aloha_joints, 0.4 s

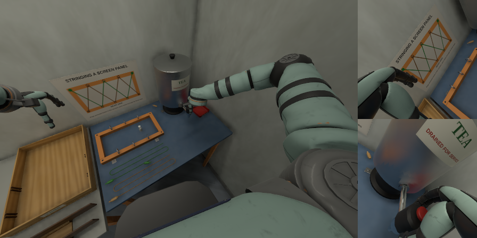R joints 86 58 -107 101 -154 63 -94, 536 -240 156, 1 1 -100, 96 -27 0, 49, tips 13 8 105, 20 69 105, 6 70 106. L joints 58 83 -41 121 94 -89 80, 468 291 358, 0 0 -100, -100 0 0, 81, tips 13 10 103, 18 -89 104, 3 -90 105. Torso joints 327. Head -17 49. Camera 92 -24 671, 59 -20 -78, -30 -95 1
[1.011, 1.456, -0.721, 2.115, 1.644, -1.548, 1.404, 1.00, 0.013, 0.010, 0.103, 0.018, -0.089, 0.104, 0.003, -0.090, 0.105, 1.493, 1.016, -1.864, 1.760, -2.684, 1.092, -1.647, 0.60, 0.013, 0.008, 0.105, 0.020, 0.069, 0.105, 0.006, 0.070, 0.106, 0.327, -0.304, 0.854]

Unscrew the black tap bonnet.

[1.011, 1.456, -0.721, 2.116, 1.645, -1.547, 1.405, 1.00, 0.013, 0.010, 0.103, 0.018, -0.089, 0.104, 0.003, -0.090, 0.105, 1.529, 0.758, -1.837, 1.496, -2.520, 1.711, -1.309, 0.61, 0.014, 0.008, 0.105, 0.020, 0.070, 0.105, 0.006, 0.070, 0.106, 0.327, -0.304, 0.853]
